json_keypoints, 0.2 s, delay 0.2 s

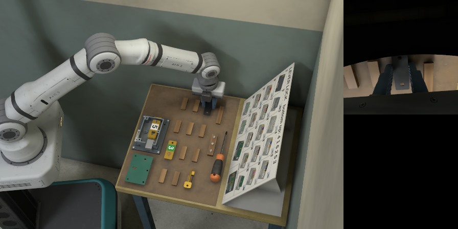R 719 139 17, -1 0 -100, 95 -31 0, 27. Base. Camera 645 -918 1544, -4 56 -83, 100 -6 -8
{"arm": {"points": [719.9, 138.7, 137.5, 697.1, 145.7, 17.6, 741.4, 131.3, 17.4]}, "base": [0.0, 0.0, 0.000]}

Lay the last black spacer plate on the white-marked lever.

{"arm": {"points": [719.5, 139.5, 148.1, 698.9, 145.8, 28.2, 739.2, 132.8, 28.1]}}
